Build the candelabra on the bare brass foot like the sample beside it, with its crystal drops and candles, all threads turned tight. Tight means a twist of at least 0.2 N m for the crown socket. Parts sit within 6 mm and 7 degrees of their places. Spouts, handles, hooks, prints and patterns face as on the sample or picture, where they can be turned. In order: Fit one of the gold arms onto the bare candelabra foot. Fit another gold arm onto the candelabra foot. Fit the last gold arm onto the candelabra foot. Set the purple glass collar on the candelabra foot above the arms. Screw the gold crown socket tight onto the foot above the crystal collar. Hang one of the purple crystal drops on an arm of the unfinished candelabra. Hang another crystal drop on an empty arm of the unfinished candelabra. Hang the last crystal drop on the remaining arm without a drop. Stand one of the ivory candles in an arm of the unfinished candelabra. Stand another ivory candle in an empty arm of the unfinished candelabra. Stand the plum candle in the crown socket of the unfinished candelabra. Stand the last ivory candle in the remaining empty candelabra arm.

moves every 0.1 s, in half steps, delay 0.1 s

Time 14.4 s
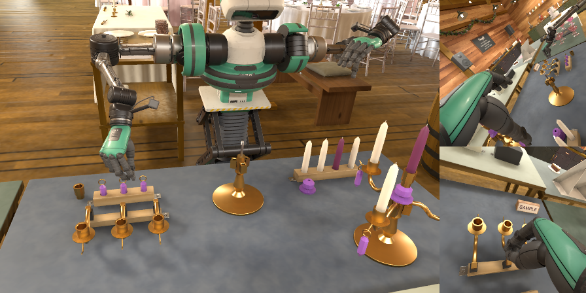C529 R444639454523597493473499404000t515542624i523550625m507550625r490540564l479539558e406581559 L610581533463586466563551559096t515512623i521394624m504394625r487393622l472396602e651590636

R449494490496514500500m499498499
R438492488497518501500t500503499i499498499r500501498
R430494486497520501500
R424496485496522500500t501504499r500501500e499522511
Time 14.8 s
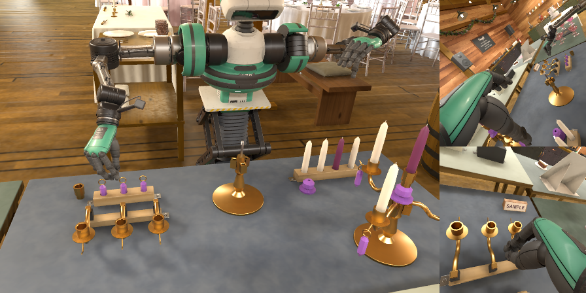C529 R433638451522597488462497407000t515541624i523549625m506550625r490541561l479540555e405585561 L610581533463586466563551559096t515512623i521394624m504394625r487393622l472396602e651590636

R422502488497522498500e500528509
R423508489497524496500e503526504
R427512487497524496500e505546498
R437518485500522496500e510556490
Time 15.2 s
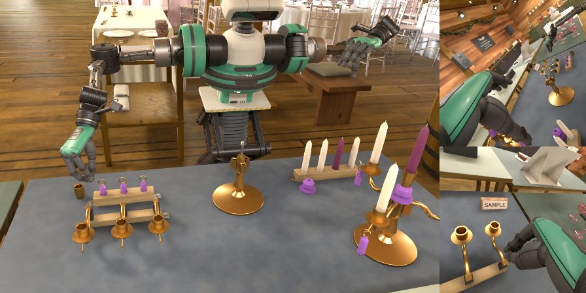C529 R416639449521596482447496415000t514540625i523548625m506550625r490541561l479540555e405590563 L610581533463586466563551559096t515512623i521394624m504394625r487393622l472396602e651590636

R450524483503520495500e514552483
R461530480503520495500e517546478
R475526475502518497500t501504498e520538468
R489524471504514497500i501501500e525534464
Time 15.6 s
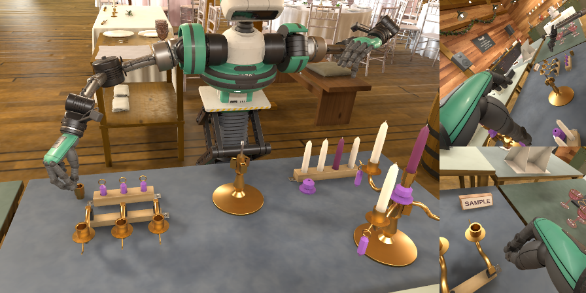C529 R406644445523595481435500424000t514540625i523548625m506550625r490541561l479540555e407601560 L610581533463586466563550559096t515512623i521394624m504394625r487393622l472396602e651590636

R502522467505512496500e529530457
R513516461504510497500e531522453
R522508457503506499500r500500499e533514450
R529498457503504502500e535506451
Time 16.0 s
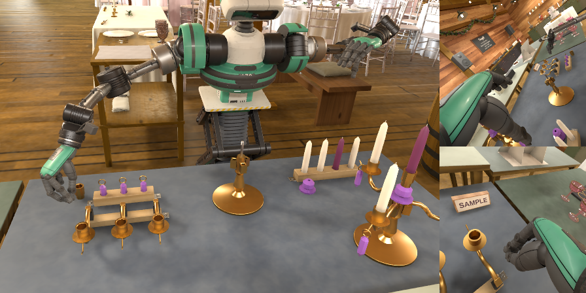C529 R407649438524595482429505429000t514540624i523547625m506549625r490541561l479540555e413607551 L610581533463586466563550559096t515512623i521394624m504394625r487393622l472396602e651590636

R533490457503502502500e535500451
R532482459503502504500i500502500e534494452
R531476460502500505500e532490456
R529470464501500507500e530486462
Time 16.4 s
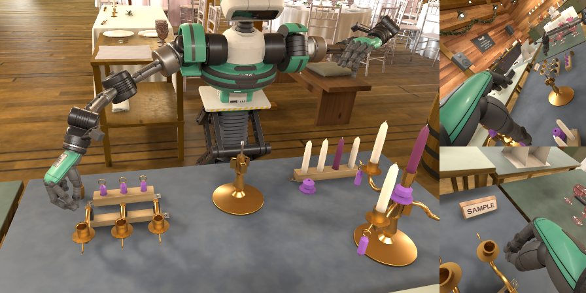C529 R414647429522596485428505430000t514540624i523547625m506549625r490541561l479540555e421607540 L610581533463586466563550559096t515512623i521394624m504394625r487393622l472396602e651590636

R527470469t500504499e527486467
R524470474500500504500e523484472
R519476478500500504500e517486478
R512480484500500504500
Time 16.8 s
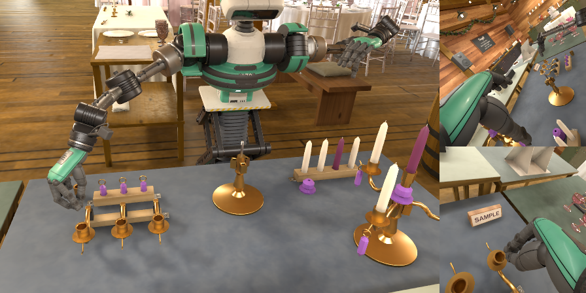C529 R419641422519597485428503430000t514540624i523547625m506549625r490541561l479540555e427604533 L610581533463586466563550559096t515512623i521394624m504394625r487393622l472396602e651590636

R508486491
R505492496499500502500
hold
hold
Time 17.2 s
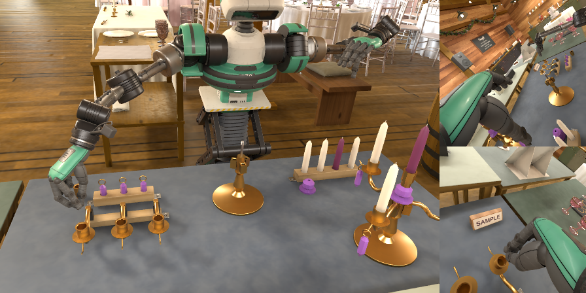C529 R421639420517597485428502430000t514540624i523547625m506549625r490541561l479540555e429603530 L610581533463586466563551559096t515512623i521394624m504394625r487393622l472396602e651590636

hold
R497518501i501504501
R497538501t500496500i502511502m501507501r500500501l500500501
R500548500500502500500t500482501i503524503m501516501r500500502l500500502
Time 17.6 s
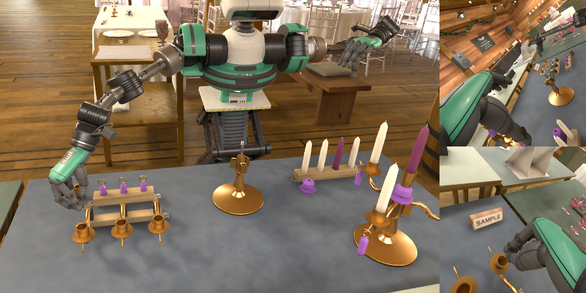C529 R420641421517597485428501430000t514540624i523548625m506550625r490541561l479540555e429603530 L610581533463586466563551559096t515512623i521394624m504394625r487393622l472396602e651590636

R501542498t500472500i502531501m500527501l500498503
R502526501t501476500r500500502l500499503
Ri499515497m500517499r500500502
Ri498506499r500500502
